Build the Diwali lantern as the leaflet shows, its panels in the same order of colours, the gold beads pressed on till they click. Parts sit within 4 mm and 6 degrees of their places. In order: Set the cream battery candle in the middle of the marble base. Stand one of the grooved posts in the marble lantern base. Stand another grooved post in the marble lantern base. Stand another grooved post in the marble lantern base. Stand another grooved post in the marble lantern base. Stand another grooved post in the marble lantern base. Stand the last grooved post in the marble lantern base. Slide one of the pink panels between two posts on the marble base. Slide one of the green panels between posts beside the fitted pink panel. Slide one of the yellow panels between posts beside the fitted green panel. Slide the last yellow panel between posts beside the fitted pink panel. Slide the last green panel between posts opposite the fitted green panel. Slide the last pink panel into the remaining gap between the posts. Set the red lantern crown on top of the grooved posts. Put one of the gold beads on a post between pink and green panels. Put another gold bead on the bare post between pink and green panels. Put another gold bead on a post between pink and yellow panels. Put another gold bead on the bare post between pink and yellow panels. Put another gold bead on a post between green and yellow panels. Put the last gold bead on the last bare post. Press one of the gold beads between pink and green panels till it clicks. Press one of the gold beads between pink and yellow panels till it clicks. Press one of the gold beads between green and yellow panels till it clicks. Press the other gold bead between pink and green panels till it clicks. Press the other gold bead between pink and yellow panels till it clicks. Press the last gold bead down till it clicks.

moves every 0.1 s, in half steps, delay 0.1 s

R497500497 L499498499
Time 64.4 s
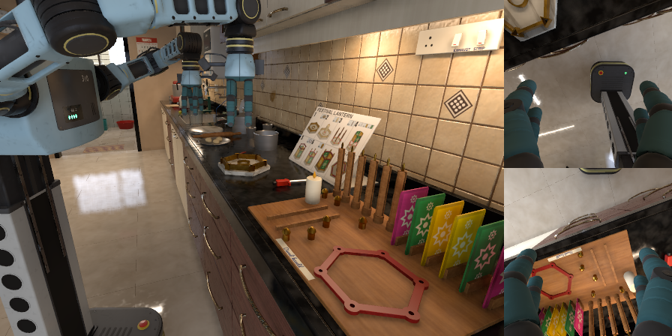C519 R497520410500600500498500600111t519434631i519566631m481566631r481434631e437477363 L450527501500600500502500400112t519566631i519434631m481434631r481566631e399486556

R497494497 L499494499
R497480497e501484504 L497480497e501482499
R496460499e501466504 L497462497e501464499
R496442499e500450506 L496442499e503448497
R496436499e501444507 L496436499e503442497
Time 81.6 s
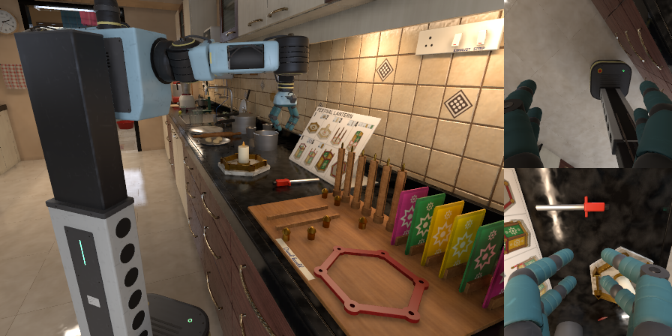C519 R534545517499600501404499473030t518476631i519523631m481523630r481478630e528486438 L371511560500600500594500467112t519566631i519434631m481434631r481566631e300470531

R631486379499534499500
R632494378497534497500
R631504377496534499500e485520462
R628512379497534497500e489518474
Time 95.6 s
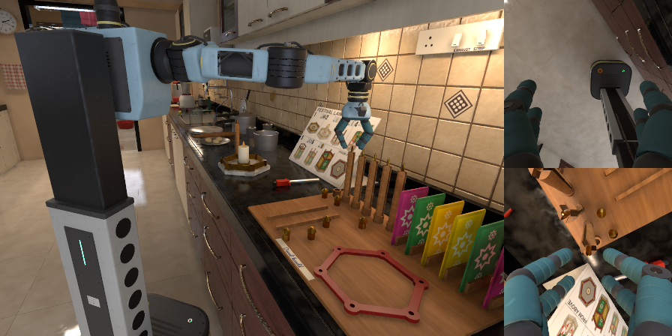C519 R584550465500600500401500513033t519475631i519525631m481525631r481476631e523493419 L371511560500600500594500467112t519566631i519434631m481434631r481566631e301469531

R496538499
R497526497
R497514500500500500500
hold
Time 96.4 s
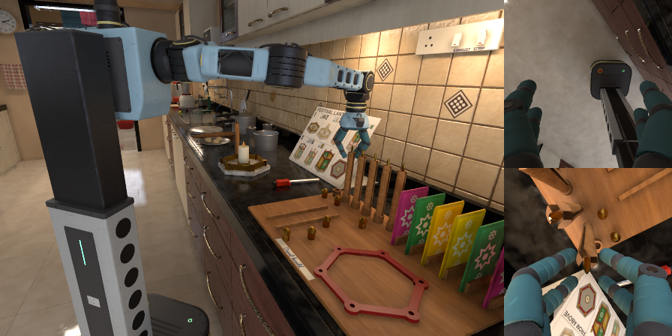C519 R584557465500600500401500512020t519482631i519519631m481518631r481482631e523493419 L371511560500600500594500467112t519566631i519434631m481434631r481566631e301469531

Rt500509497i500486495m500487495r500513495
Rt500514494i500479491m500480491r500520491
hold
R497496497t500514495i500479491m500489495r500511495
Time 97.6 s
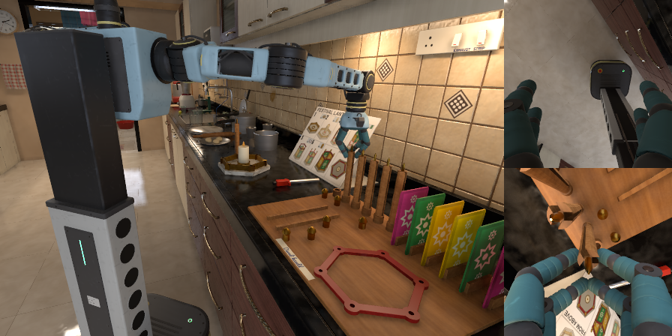C519 R584556465500600500401500512015t519484630i519516631m481506627r481494626e523493419 L371511560500600500594500467112t519566631i519434631m481434631r481566631e301470531

R469414519
R433428545
R397454572
R368480591e495510491
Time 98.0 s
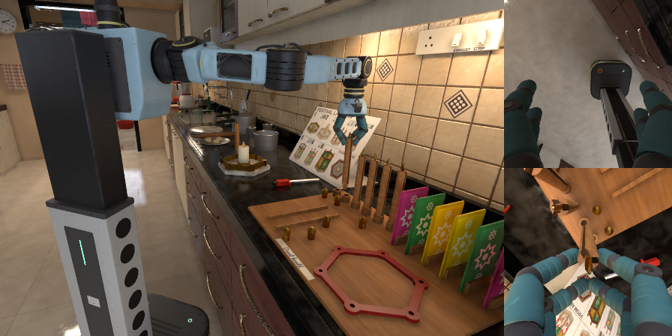C519 R580545468500600501401500512015t519484630i519516631m481506627r481494626e522494417 L371511560500600500594500467112t519566631i519434631m481434631r481566631e301470531

R354492602
R348498605500502503500
R347500609
R351500613
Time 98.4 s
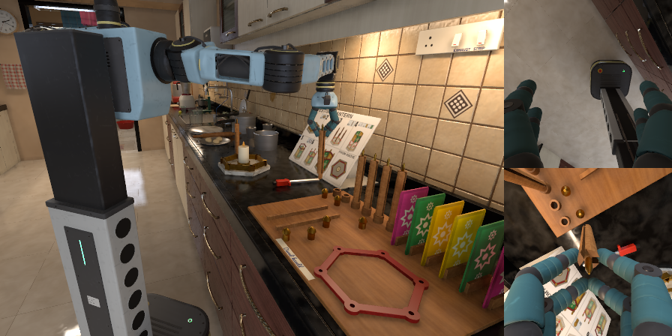C519 R560543482501600500401501513015t519484630i519516631m481506627r481494626e521495416 L371511560500600500594500467112t519566631i519434631m481434631r481566631e301469531

R355500620
R365500628501502501500
R373500636
R384500645
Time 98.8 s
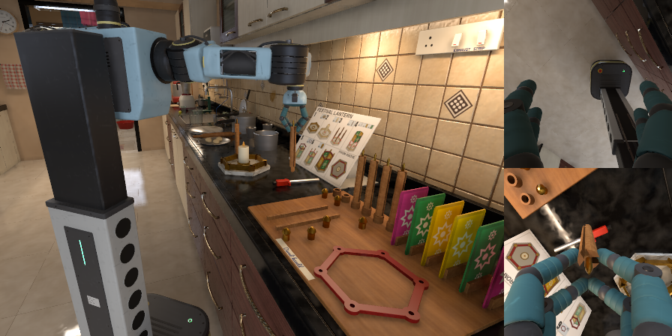C519 R539543501501600500401501513015t519484630i519516631m481506627r481494626e525490425 L371511560500600500594500467112t519566631i519434631m481434631r481566631e301469531

R395500654e515452654
R409502662501502504500e500448670
R422500670e482456678
R437500674e464466679
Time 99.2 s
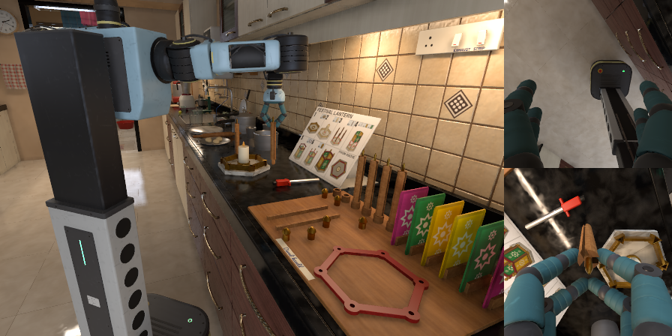C519 R525543521501600500401501514015t519484630i519516631m481506627r481494626e529483448 L371511560500600500594500467112t519566631i519434631m481434631r481566631e301469531

R447500679503502500500e446482677
R454500680e426492677
R458500679
R463500663
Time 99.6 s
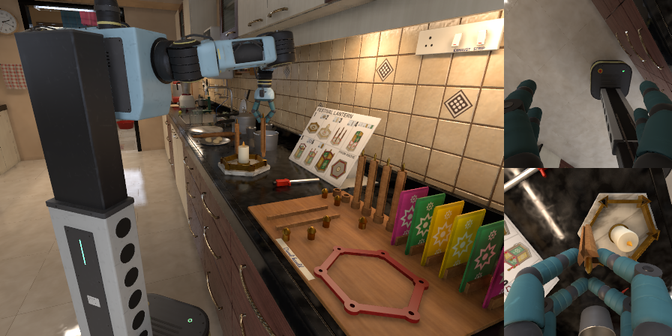C519 R515543551500600499401500515015t519484630i519516631m481506627r481494626e522479475 L371511560500600500594500467112t519566631i519434631m481434631r481566631e301470531

R468500639
R476500593
hold
hold
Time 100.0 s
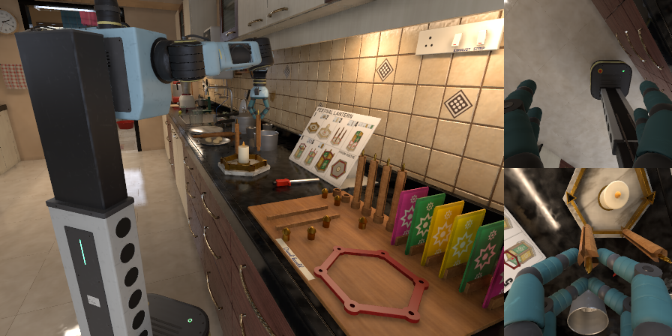C519 R510543574500600499401500515015t519484630i519516631m481506627r481494626e507481497 L370511560500600500594500467112t519566631i519434631m481434631r481566631e300469531

R500500503503502500500
hold
hold
hold
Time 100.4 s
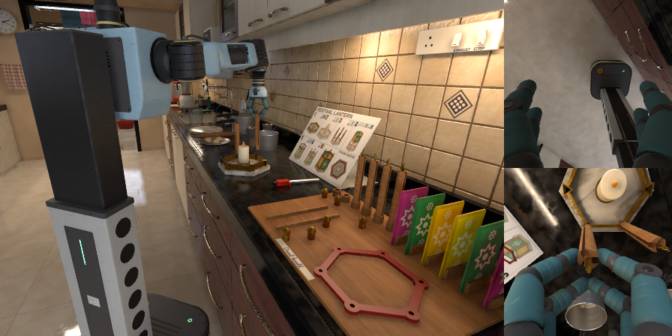C519 R510543576500600500401500516015t519484630i519516631m481506627r481494626e504482499 L370511560500600500594500467112t519566631i519434631m481434631r481566631e300470531

R500516500501494501500
R501532499503490503500
R503540497501490504500
R503538497
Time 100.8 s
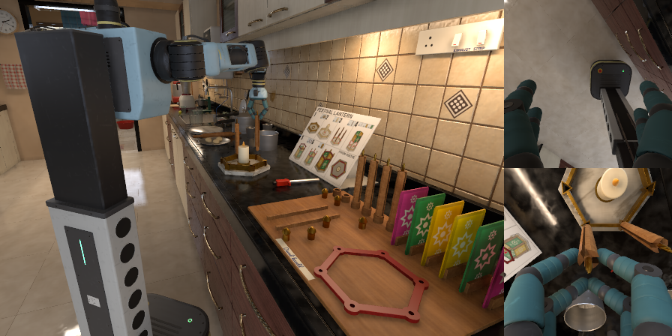C519 R510545577499600501401499514015t519484630i519516631m481506627r481494626e504483499 L370511560500600500594500467112t519566631i519434631m481434631r481566631e300470531

R501534496
R500532497
R500530497
R500530497
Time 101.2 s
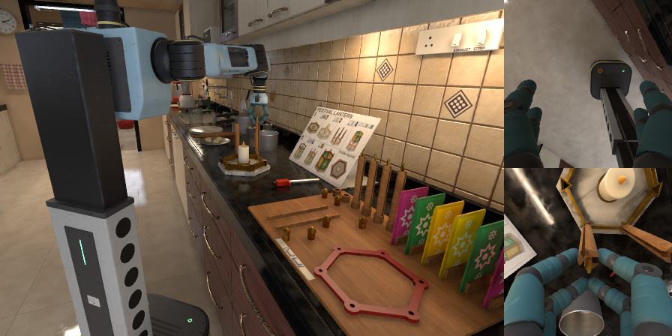C519 R510550577498600501401498511015t519484630i519516631m481506627r481494626e504486500 L370511560500600500594500467112t519566631i519434631m481434631r481566631e300470531

R499522496t499513495i500478489
hold
hold
hold
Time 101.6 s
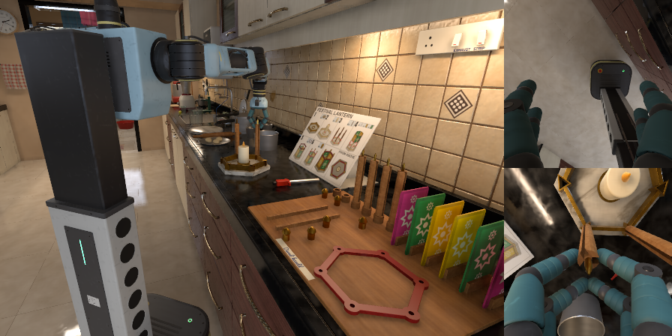C519 R510554577498600501401498511015t518484630i519516630m481506627r481494626e504488500 L370511560500600500594500467112t519566631i519434631m481434631r481566631e300470531

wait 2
Rt500507498i500489496m500495498r500505498
Rt501500500i500500501m500501500r500501500
R500500497t500498500i500502500m500502500r500498500
Rt500496500i500503500m500503500r500497500
